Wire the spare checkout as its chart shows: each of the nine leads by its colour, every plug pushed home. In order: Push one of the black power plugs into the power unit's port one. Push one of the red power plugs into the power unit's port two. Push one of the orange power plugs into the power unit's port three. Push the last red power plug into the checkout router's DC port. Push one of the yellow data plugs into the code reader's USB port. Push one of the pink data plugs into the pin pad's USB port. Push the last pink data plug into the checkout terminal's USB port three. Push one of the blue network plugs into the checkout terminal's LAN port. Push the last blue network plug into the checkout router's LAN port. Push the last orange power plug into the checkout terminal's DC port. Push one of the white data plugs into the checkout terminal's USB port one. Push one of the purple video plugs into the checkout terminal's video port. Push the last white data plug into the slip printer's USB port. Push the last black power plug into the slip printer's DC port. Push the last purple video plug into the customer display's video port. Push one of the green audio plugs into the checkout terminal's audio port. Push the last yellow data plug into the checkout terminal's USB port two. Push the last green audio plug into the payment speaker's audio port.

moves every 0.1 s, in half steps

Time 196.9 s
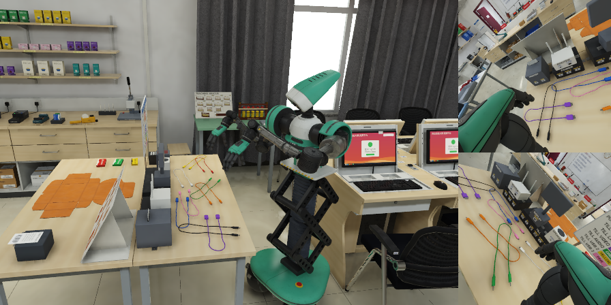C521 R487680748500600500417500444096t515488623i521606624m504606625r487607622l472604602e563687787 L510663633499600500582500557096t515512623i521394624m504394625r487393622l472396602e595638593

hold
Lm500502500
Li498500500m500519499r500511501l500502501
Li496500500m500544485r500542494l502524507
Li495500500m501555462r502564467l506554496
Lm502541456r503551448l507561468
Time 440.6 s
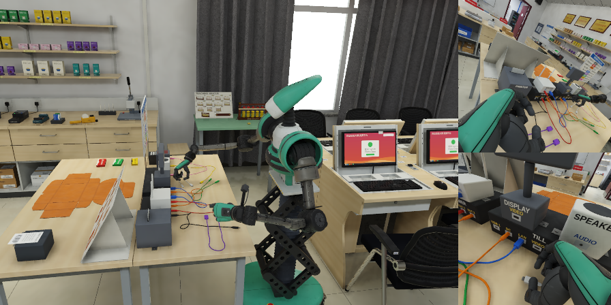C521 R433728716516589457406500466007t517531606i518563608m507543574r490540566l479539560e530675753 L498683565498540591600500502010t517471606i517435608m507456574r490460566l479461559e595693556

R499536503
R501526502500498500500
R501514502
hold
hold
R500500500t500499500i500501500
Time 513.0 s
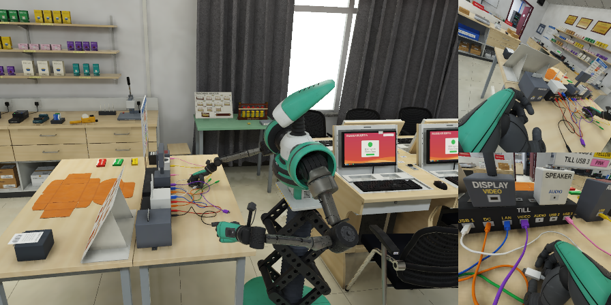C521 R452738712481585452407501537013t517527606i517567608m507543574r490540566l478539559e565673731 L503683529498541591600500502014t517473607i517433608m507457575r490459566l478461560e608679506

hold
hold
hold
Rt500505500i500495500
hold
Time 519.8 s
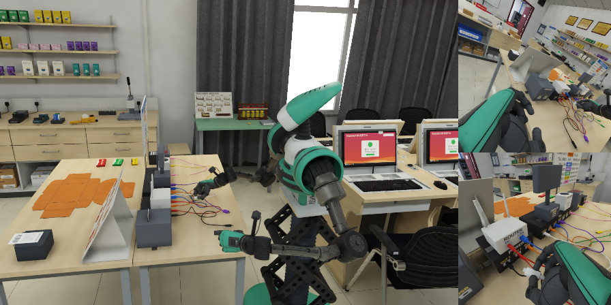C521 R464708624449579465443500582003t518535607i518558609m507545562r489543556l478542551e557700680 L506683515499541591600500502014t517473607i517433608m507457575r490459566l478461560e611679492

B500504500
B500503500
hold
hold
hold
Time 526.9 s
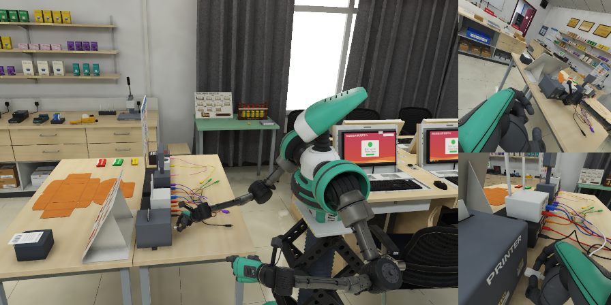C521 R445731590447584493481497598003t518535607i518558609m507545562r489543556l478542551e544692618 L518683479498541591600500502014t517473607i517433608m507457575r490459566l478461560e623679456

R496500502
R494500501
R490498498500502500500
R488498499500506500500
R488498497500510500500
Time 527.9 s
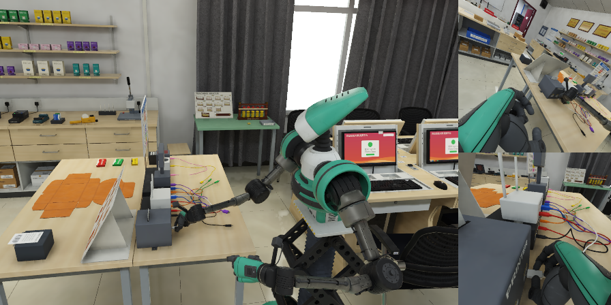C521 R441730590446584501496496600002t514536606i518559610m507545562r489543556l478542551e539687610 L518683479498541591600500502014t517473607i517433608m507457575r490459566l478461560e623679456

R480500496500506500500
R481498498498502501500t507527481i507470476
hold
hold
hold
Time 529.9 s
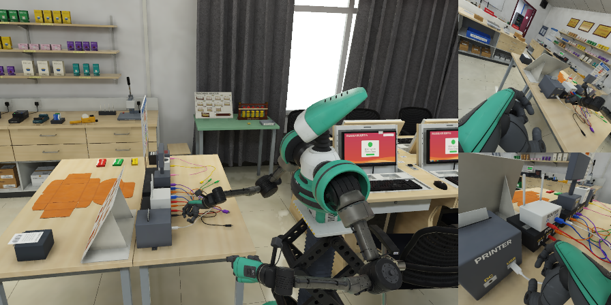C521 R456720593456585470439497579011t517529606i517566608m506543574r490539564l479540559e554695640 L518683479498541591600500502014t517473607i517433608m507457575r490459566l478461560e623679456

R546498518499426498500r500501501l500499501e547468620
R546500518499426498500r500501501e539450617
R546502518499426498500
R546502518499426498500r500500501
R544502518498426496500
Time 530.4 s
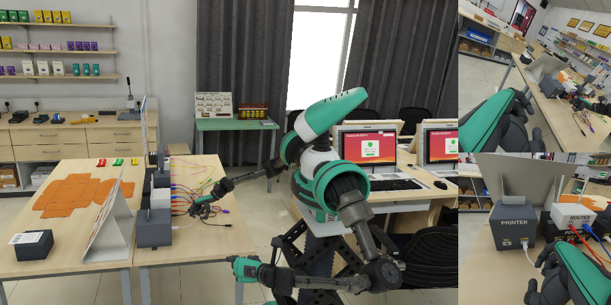C521 R469720596485586450403498524011t517529606i517566608m506544574r490540566l479539560e564682669 L518683479498541591600500502014t517473607i517433608m507457575r490459566l478461560e623679456

R542502518498426496500
R540502518497430499500
R539502521497432499500
R536500520499434498500
R536498518500432500500
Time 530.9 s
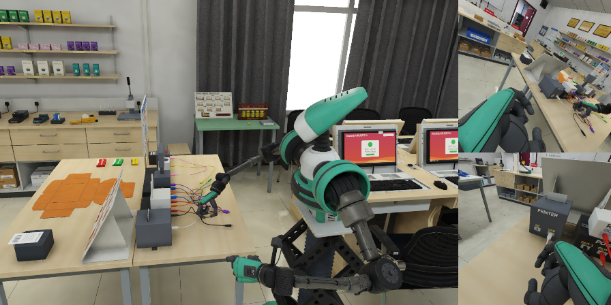C521 R482721599519586452407499463011t517529606i517566608m506544574r490540566l479539560e562663681 L518683479498541591600500502014t517473607i517433608m507457575r490459566l478461560e623679456

R538500515499428498500
R540500514497426499500
R542500513497426499500
R545500514499426498500
R545500514502426499500
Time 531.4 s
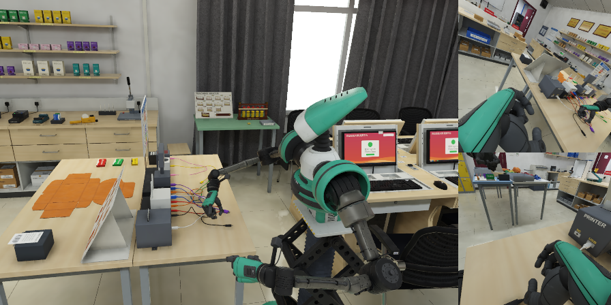C521 R495721604544586473449499414011t517529606i517566608m506544574r490540566l479539560e557667677 L518683479498541591600500502014t517473607i517433608m507457575r490459566l478461560e623679456

R544502512502426499500
R541506511502428499500
R537516511501438497500
R529528510501452497500
R521538506502466499500
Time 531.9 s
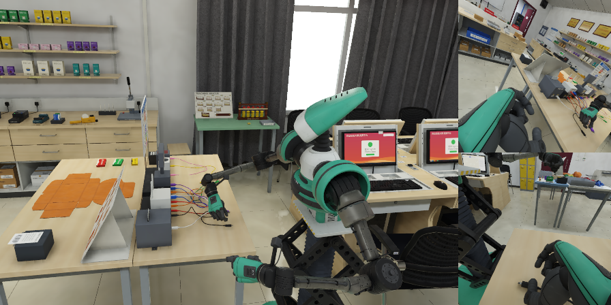C521 R505726607552586500500500400011t517529606i517566608m506544574r490540566l479539560e550672669 L518683479498541591600500502014t517473607i517433608m507457575r490459566l478461560e623679456

R512540503500480500500
R505536502500490500500
R501528502
R500516500
hold
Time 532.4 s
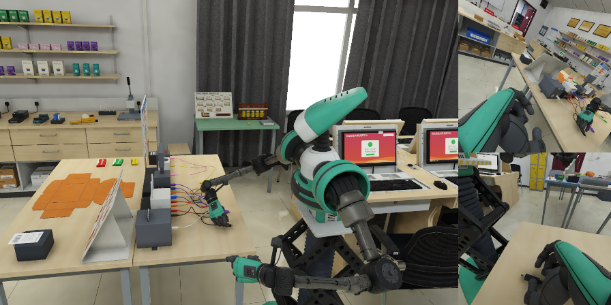C521 R506733608552586504507500400011t517529606i517566608m506544574r490540566l479539560e548675665 L518683479498541591600500502014t517473607i517433608m507457575r490459566l478461560e623679456

R500500500
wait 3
R500500500
R500504500
R502510499
R503512501
R503512501500498500500
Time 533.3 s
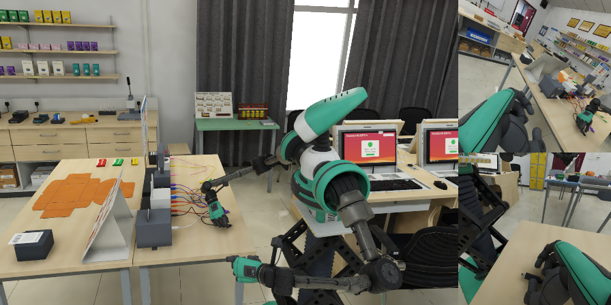C521 R506735608551586504507500400011t517529606i517566608m506544574r490540566l479539560e548675665 L518683479498541591600500502014t517473607i517433608m507457575r490459566l478461560e623679456

R500510500
R500510500
R500508500
R500508500
R500508500
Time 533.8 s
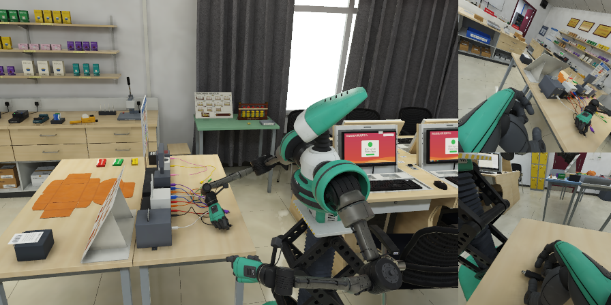C521 R506738607552586504508500400011t517529606i517566608m506544574r490540566l479539560e548676664 L518683479498541591600500502014t517473607i517433608m507457575r490459566l478461560e623679456

R500508500
R500506500
R500500500
hold
hold
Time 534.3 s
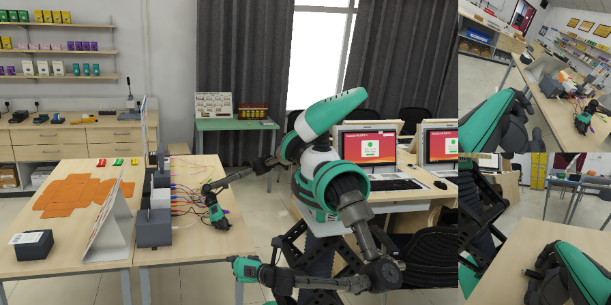C521 R506738607551586504508500400011t517529606i517566608m506544574r490540566l479539560e548676664 L518683479498541591600500502014t517473607i517433608m507457575r490459566l478461560e623679456

hold
hold
hold
Rt500503500i500496500
R501500502t500505500i500495500
Ri501495500
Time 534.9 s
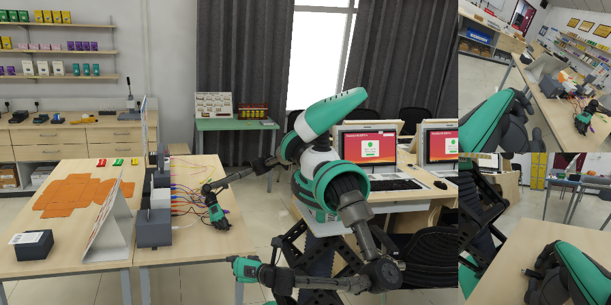C521 R506738608551586504508500400008t517531606i518563608m506544574r490540566l479539560e548676664 L518683479498541591600500502014t517473607i517433608m507457575r490459566l478461560e623679456

Ri501495500
R500500500i501495500
Rt500501500i500495500
Rt500498500i500499499
Rt501507496i502491495m500500498r500501498l500500498
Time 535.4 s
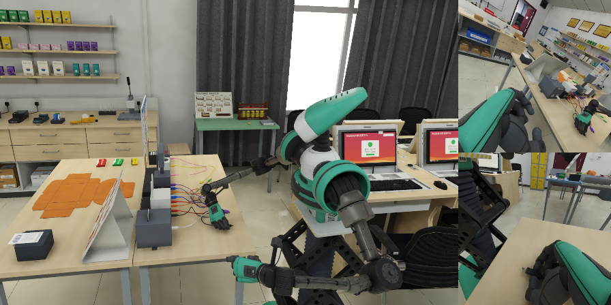C521 R506738608551586504508500400003t517533607i518558608m506544574r490540566l479539560e548676664 L518683479498541591600500502014t517473607i517433608m507457575r490459566l478461560e623679456

Rt502515492i503485491m500500497r500500497l501500497
Rt502517492i503485491m500500497
Rt501511495i501490494m500500497r500500497l501501497
Rt501508497i501492496m500500497r500500497
R500500500m500500497l501500498
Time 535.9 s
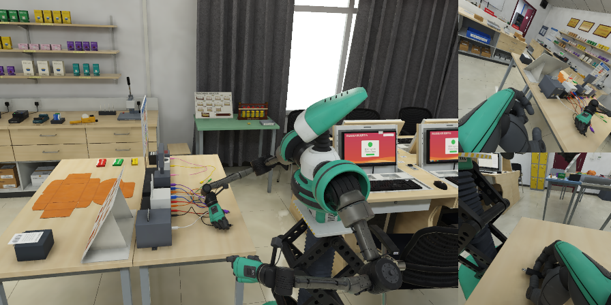C521 R506738608551586504508500400000t517535606i519556607m506544570r490540561l479540556e548676664 L518683479498541591600500502014t517473607i517433608m507457575r490459566l478461560e623679456

Rm500500497r500500497l500500498
Rm500500497l500500498
hold
R500498500m500500497r499501498l500501498
R500494500
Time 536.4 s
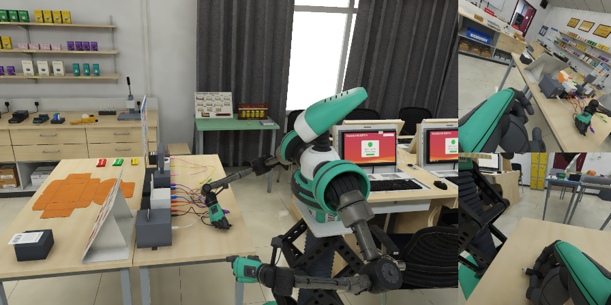C521 R506738608551586504508500400000t517535606i519556608m506544565r490540558l479540553e548676664 L518683479498541591600500502014t517473607i517433608m507457575r490459566l478461560e623679456

R500488500
R500480500500502500500m500501498r500501499l500501499
R497472499500508500500
R493470495500516500500
R488470493500526500500r500501499
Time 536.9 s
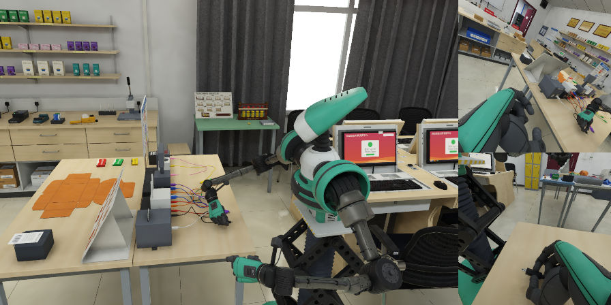C521 R505732607551586500500500400001t517535606i519556608m506545562r490541557l478541551e549675666 L518683479498541591600500502014t517473607i517433608m507457575r490459566l478461560e623679456

R484476490500538500500
R480482485500548500500
R477488485500554500500t501509496i502491495r500501499
R475490485500556500500
R476490483498558501500t502511494i502489493
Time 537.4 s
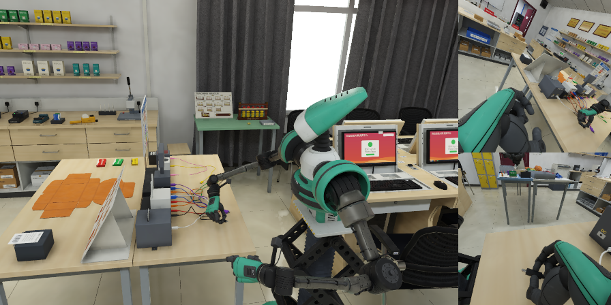C521 R499728602547586478456501410001t517535606i519556608m506545562r490543556l478541551e556672673 L518683479498541591600500502014t517473607i517433608m507457575r490459566l478461560e623679456

R476490483498560501500t502512493i502488492
R476490483500560500500t502514492i501486491
R476490483500558500500t503516490i500485489
R476490483501558502500t504518489i502483488e517470525
R477490485501558502500
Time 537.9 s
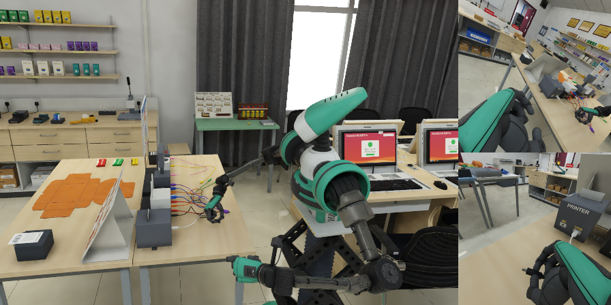C521 R492726597529586458417501444000t517535606i519556607m506545562r490543556l478541551e563666680 L518683479498541591600500502014t517473607i517433608m507457575r490459566l478461560e623679456

R476490483500558500500i504483489
R478492482498558501500t503517490
R479492479498558501500
R478492477500558500500
R476496478500560500500
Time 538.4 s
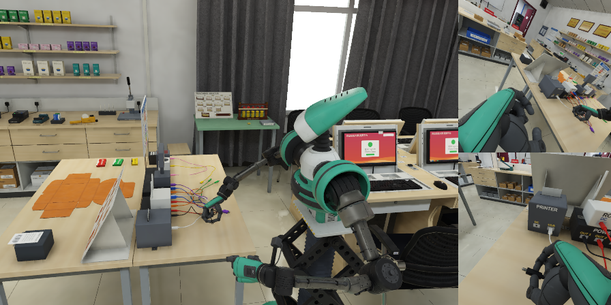C521 R485723592504586449400500492000t517535606i519556608m506545562r490543556l478541551e566668680 L518683479498541591600500502014t517473607i517433608m507457575r490459566l478461560e623679456

R475500481501562502500
R473500482501562502500
R473500482502560499500
R475502481502560499500
R475502481502560499500
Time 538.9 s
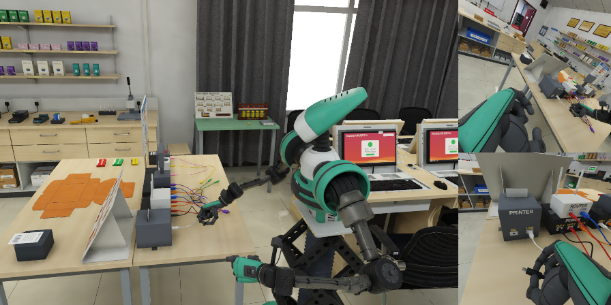C521 R477723588477585453410500544000t517535606i519556608m506545562r490543556l478541551e569689664 L518683479498541591600500502014t517473607i517433608m507457575r490459566l478461560e623679456

R474502479502560499500
R476502478502560499500
R476504478502560499500
R476504478502560499500
R476504478502560499500e463512396
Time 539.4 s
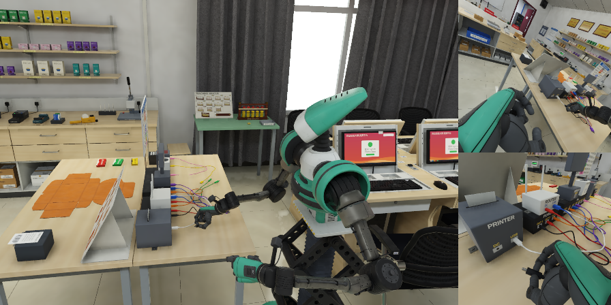C521 R469724583456585471445500584000t517535606i519556608m506545562r490543556l478541551e565700638 L518683479498541591600500502014t517473607i517433608m507457575r490459566l478461560e623679456

R474504479502558499500e458500400
R470506479502552499500e457492407
R466510481502544499500
R463514483502532499500t503515492i504485490
R458518487500520500500t502513493i503487491
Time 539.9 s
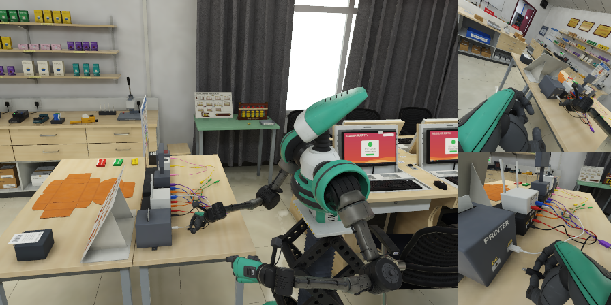C521 R462726580449586490479499598000t517535606i519556608m506545562r490543556l478541551e554698616 L518683479498541591600500502014t517473607i517433608m507457575r490459566l478461560e623679456

R460520491t502511494i502489493l500501499
R465518492t502513493i503487492
R476514496500500500500t503515492i502485490
R485508496t504517490i500484489
R493504499t504515491i503485490
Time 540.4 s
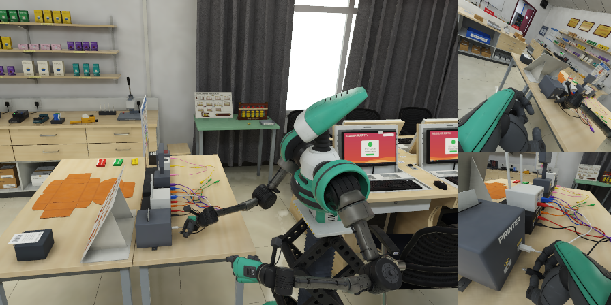C521 R453731578449586491483500599000t517535606i519556607m506545562r490543555l478542550e549695610 L518683479498541591600500502014t517473607i517433608m507457575r490459566l478461560e623679456

Rt502511495i502489494r499501500
Rt501507497i501493496m500501499
Rm500501500
Ri500492495
Ri502492495m500500501
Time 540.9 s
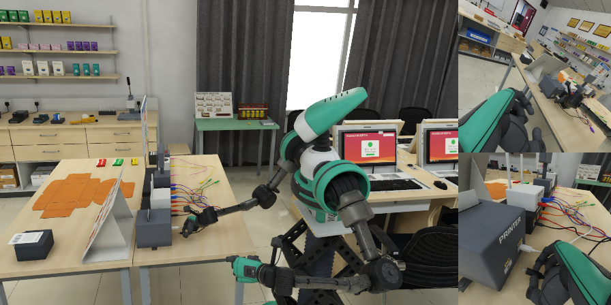C521 R453731578449586491483500599001t517535606i519556608m506546562r489544555l478542550e549695610 L518683479498541591600500502014t517473607i517433608m507457575r490459566l478461560e623679456

hold
hold
R488500497502506490500
R478504495503510483500e457464470
R473502491503512479500t502509496i501491495l500499501e443450470
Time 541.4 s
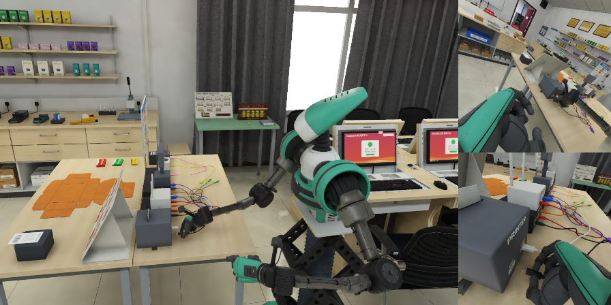C521 R451732577455589495487500599001t517535606i519556608m506546563r489544555l478542550e545691607 L518683479498541591600500502014t517473607i517433608m507457575r490459566l478461560e623679456

R475502494503510479500t502511495i501489494e447448472
R485500496502506486500t503512493i502488492e466464481
R496498500t503514492i503486491l501500500
Rt503513493i503487492
Rt502509496i502491495m500500499
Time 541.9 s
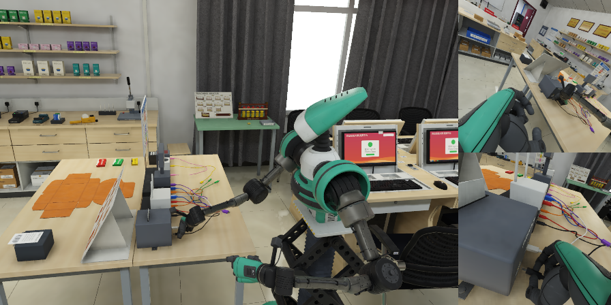C521 R448732577463593497491500600001t518535606i519556607m506546563r489544556l478542551e537684603 L518683479498541591600500502014t517473607i517433608m507457575r490459566l478461560e623679456

Rt501507497i502492496
hold
R500500500500494500500i501492495
R497500499500488500500
R493500499
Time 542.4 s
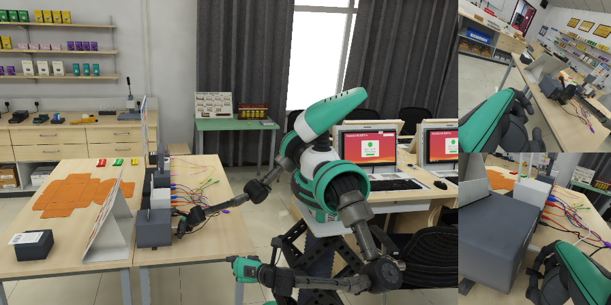C521 R448732577463593495486500599001t518535606i520556608m506546562r489544556l478542551e538685604 L518683479498541591600500502014t517473607i517433608m507457575r490459566l478461560e623679456

R490500498
R490498498e488488503
R495500498e488490508
Rt502509496i501491495m500500501
Rt502511495i501489493
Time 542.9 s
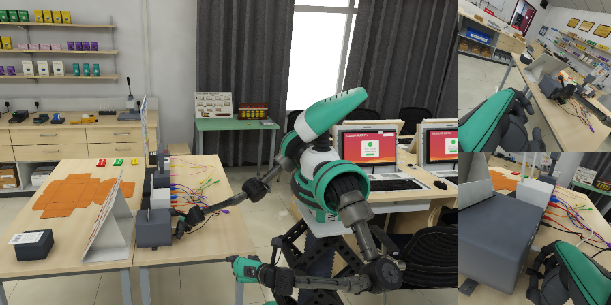C521 R447732576463593495486500599001t518535606i520556608m506546562r489544556l478542551e536683605 L518683479498541591600500502014t517473607i517433608m507457575r490459566l478461560e623679456

Rt502512494i501488492
R497498499t503514492i501486490
Rt503516491i501484489
Rt503518490i502483488
R496500500500502500500t505524483i505478482
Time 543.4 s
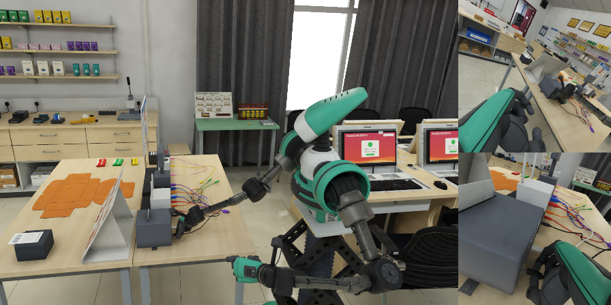C521 R446732576463593495486500599001t517535606i519556607m506546563r489544556l478542551e536683605 L518683479498541591600500502014t517473607i517433608m507457575r490459566l478461560e623679456

R493498499500508500500t505526482i506477481
R488496499500512500500t505527481i506475480e482474482
R484496499500514500500e479466479
R482496500500514500500e480464476
R480496501498512501500e481464474
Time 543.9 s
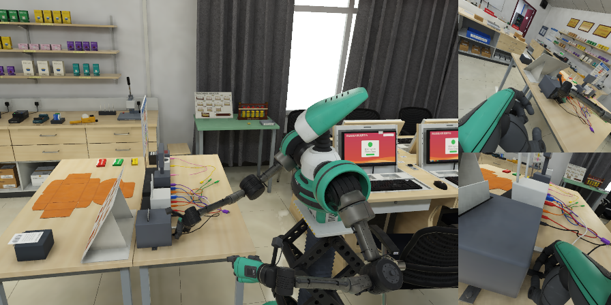C521 R445732576463593499496500600000t515536606i519556608m506546563r489544556l478542551e532678601 L518683479498541591600500502014t517473607i517433608m507457575r490459566l478461560e623679456

R478498500498510501500e483462475
R477496498501506502500e483462475
R482498500500504500500
R483496502
hold
